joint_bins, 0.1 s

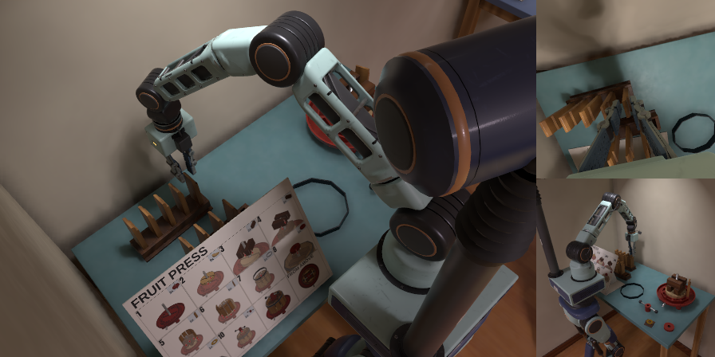R joints -8 49 13 81 -13 51 22, 588 172 935, 0 1 -100, 5 -100 -1, 22. Torso joints 423. Base. Camera -132 437 1919, 47 -33 -82, -66 -75 -7

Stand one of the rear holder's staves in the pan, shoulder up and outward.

128 129 128 127 128 128 128 41 128 128 128 128
